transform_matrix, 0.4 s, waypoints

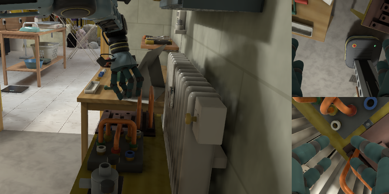R 520 -88 857, 16 -33 -93, -42 83 -37, 28, tips 19 -22 131, 19 22 131, -19 22 131, -19 -22 131. L 513 289 1038, 0 0 -100, 0 -100 0, 112, tips 19 66 131, 19 -66 131, -19 -66 131, -19 66 131. Base. Camera 312 -932 1119, 29 91 -30, 96 -28 6
right matrix: -0.892 -0.421 0.162 0.520 -0.451 0.828 -0.334 -0.088 0.006 -0.371 -0.929 0.857; gripper: 0.028; thumb: 0.019 -0.022 0.131; index: 0.019 0.022 0.131; middle: -0.019 0.022 0.131; ring: -0.019 -0.022 0.131
left matrix: 1.000 0.000 -0.002 0.513 0.000 -1.000 -0.001 0.289 -0.002 0.001 -1.000 1.038; gripper: 0.112; thumb: 0.019 0.066 0.131; index: 0.019 -0.066 0.131; middle: -0.019 -0.066 0.131; ring: -0.019 0.066 0.131
base: 0.000 0.000 0.000

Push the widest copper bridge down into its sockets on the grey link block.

right matrix: -0.528 -0.789 0.313 0.560 -0.849 0.491 -0.196 -0.007 0.001 -0.369 -0.929 0.855
left matrix: 1.000 0.000 -0.003 0.513 0.000 -1.000 -0.001 0.289 -0.003 0.001 -1.000 1.038
